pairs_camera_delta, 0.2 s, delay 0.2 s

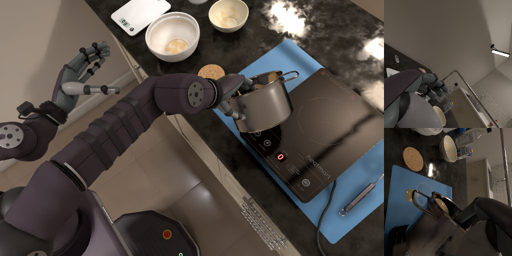R 132 -40 742, 62 52 59, 24 -84 48, 0, tips 16 30 139, 20 45 140, 4 45 138, -12 47 137, -28 64 121. L -196 -141 678, 93 -35 5, 34 85 -41, 114, tips 15 24 137, 21 -109 141, 4 -109 141, -13 -110 136, -28 -111 118. Camera 895, -14 -40 -91

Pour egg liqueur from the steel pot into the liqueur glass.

R: position x=-3 y=-4 z=-2 rotation rx=-2.6 ry=+1.4 rz=-3.0 grip=-1 thumb thumb_x=-1 thumb_y=+31 thumb_z=-12 index index_x=-1 index_y=-11 index_z=-5 middle middle_x=+1 middle_y=-6 middle_z=-4 ring ring_x=+2 ring_y=-10 ring_z=-6 little little_x=+0 little_y=-4 little_z=-1 | L: position x=+0 y=+0 z=+0 rotation rx=+0.1 ry=+0.0 rz=+0.0
